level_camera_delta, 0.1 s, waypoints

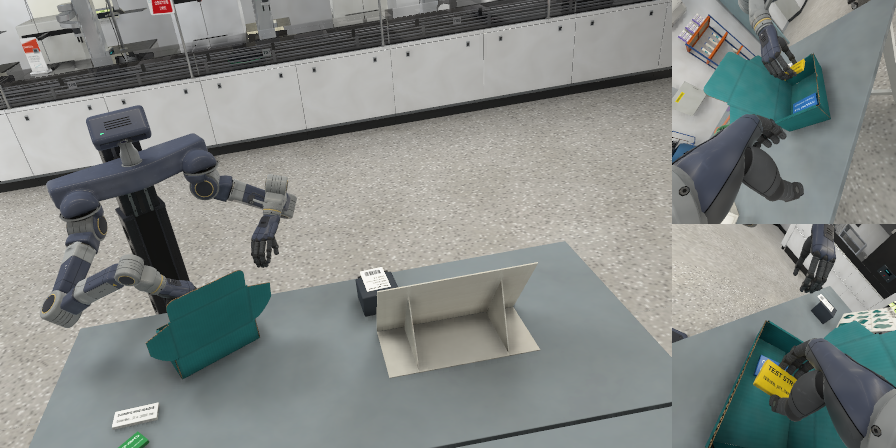R -588 1002 1326, -1 100 0, 90 1 44, 40, tips 15 19 124, 21 74 126, 4 74 125, -13 74 121, -28 71 109. L -357 967 1517, 7 99 -14, 51 9 86, 71, tips 15 -3 124, 21 -90 125, 4 -90 125, -13 -90 122, -27 -92 108. Base. Camera 1932, -7 50 86, 99 14 0

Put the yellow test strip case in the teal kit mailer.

R550500510500499500486t500521495i500488498m500494499r500497499l500500500 L500500499500500500499t500500500i500500500m500499500r500501500l500500500 B500500500
